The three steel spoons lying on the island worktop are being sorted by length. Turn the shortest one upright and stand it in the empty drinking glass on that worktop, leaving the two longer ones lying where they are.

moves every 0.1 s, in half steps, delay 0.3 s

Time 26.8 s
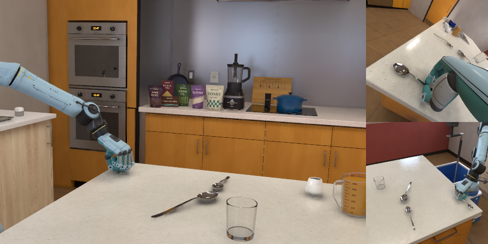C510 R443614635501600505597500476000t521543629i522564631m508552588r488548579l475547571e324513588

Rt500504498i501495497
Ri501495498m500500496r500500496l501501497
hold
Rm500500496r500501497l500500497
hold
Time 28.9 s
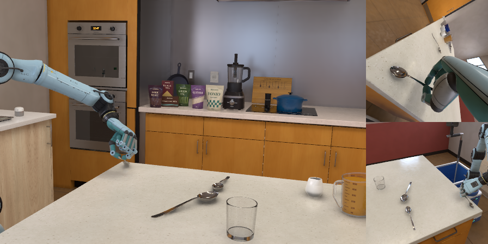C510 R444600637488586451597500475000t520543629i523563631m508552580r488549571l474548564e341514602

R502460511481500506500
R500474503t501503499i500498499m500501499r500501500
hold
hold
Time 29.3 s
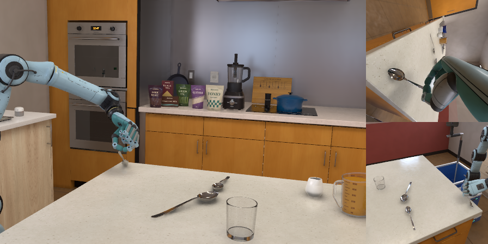C510 R444592640483571432597500476000t520545627i523561629m508552580r488549571l474548564e349516611

hold
hold
R500502494509498498500t500501499i500500499m500500501
R499506487519496494500t500496501i499507500m500500502r500500502l500500502
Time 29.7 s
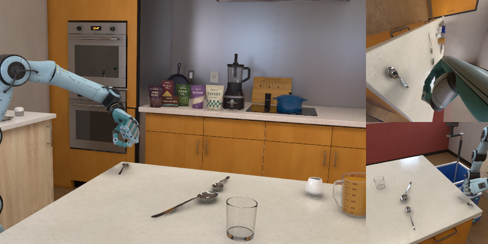C510 R444589640482569430597500476000t521546627i523560629m508553579r488550571l474548564e349516612

R499508480530494492500t500490502i498514500m500497506r500498504l500500504
R497514479536492493500t500488501i498516501m500498506r500498505l500500504
R497516479539490493500r500498504
R497518479540490492500m499500503r500500502l500500502
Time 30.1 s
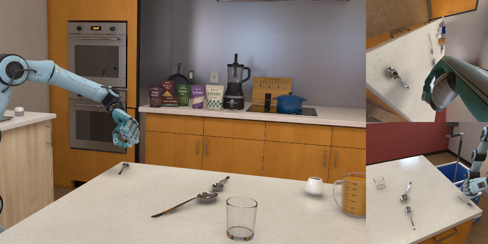C510 R445589639484572433597500477000t521545627i523562629m508553580r488550571l474548564e348515610

R497520479540492492500t500499500i500501500m499501503r500500502
R497522479540492492500r500500502l500499501
R497526481539490493500r500500502
R497526481540490494500l501499501
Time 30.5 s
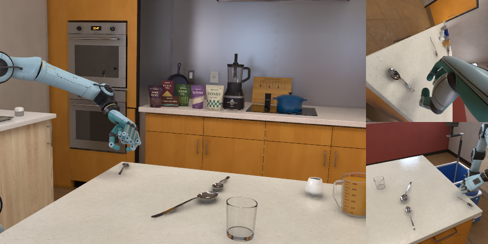C510 R445593636490586450598501482012t521534628i521578630m508551586r488547576l474548569e338513599

R498530483540492494500
R500532484541492496500
R498536486541492496500
R499536487539492496500
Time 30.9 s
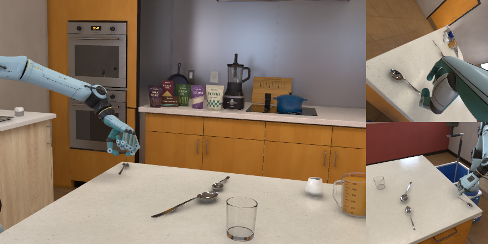C510 R444598634496596473599500488013t521534628i521578630m507551588r488547579l474547570e328512591

R499540490529494496500
R499542493516496497500
R499534496
R499522498
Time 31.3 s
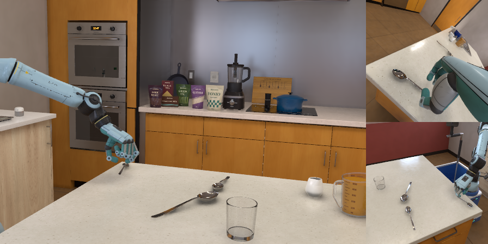C510 R444605632499600498600500493013t521534628i521578630m507551588r488547579l475547570e321513587

R500510500
hold
hold
hold
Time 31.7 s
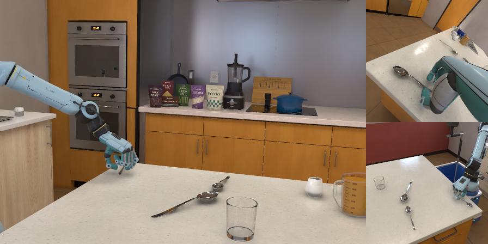C510 R444611632501600505600500495013t521534628i521578630m507551588r488547579l475547570e321513587

R502504499501502502500t500503500i500496500
R500512497t500502499i500498499r500500499
R499514498501502502500t500503499i500497499m500500497r500500497l500500498
R499512498t500501500i500498500m500500501r500501500l500499501
Rt500499500i500499500m500500501l500499501
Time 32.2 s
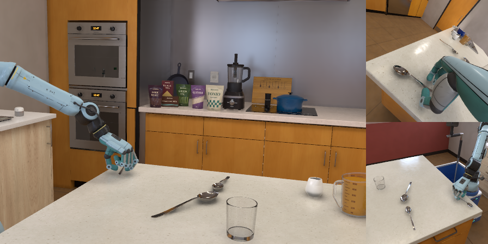C510 R444612632500600505600500494011t521535628i521577630m507551588r488547579l475547570e321513587

R500502500t500501499i500497499m500501498r500501498l500500499
Rt500501500i500499500m500501501r500500501l501500500
R500502500t500501500i500498499m500500501r500499500
Rt500500501i500500501r500500502l500500501
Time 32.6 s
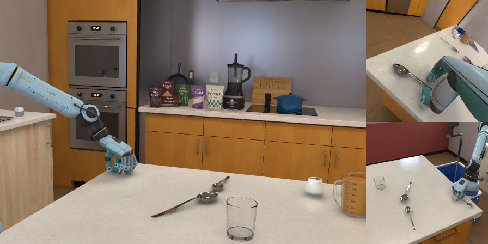C510 R444614631500600505600500494008t521537627i521574629m507552586r488548577l474547570e322513588

R500502500m500500501
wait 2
Ri500500499
R500504500500502500500
R500506500
hold
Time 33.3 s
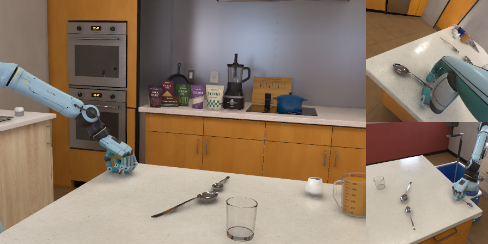C510 R444614631500600505600500494008t521537628i521575630m507551588r488548579l474546571e322513588

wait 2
Rt500502499i500498499m500500498r500500498l501500499
Rm500500496r500500496l501500497
hold
Rt500501500i500499500m500500496r500500496l501500497
Rt500501500m500500496r500500497l500501497
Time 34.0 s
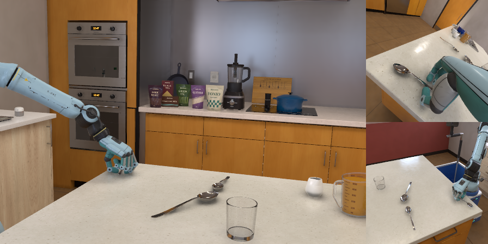C510 R444615631500600505600500493008t521537628i521574629m507551588r488548578l475546570e322513588

Rr500501497
Rt500501500m500501497l500501498
Rt500501500i500499500r499501498
R499502498
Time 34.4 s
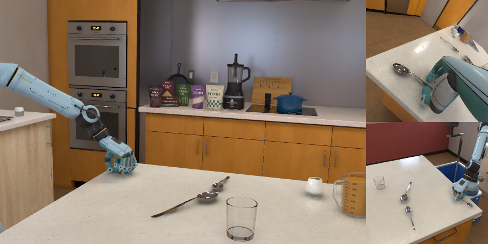C510 R444615632500600505600500493005t521539627i521573628m507551582r489548573l475547566e322513588

Rt500501500
Rr500501499
R500502500t500501500i500499500
hold
Ri500499501
Rt500501500i500498500l500501499
Rt500502500m500500499r500500499
Ri500498500m500501498r500501498l500501498
Rt500502500i500498500
Rm500500498
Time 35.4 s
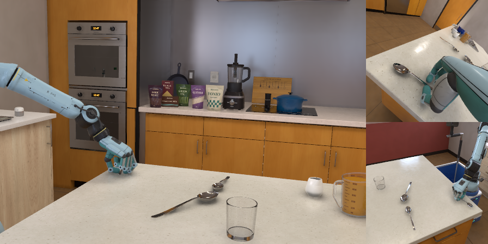C510 R444615631500600505600500493002t521542627i522570628m507552579r488550570l474549564e322513588

Rt500502500i500498500m500500499
Rr500500499
Rt500502500
Ri500498501
hold
Rt500501500i500498500
Rt500502500i500498500
hold
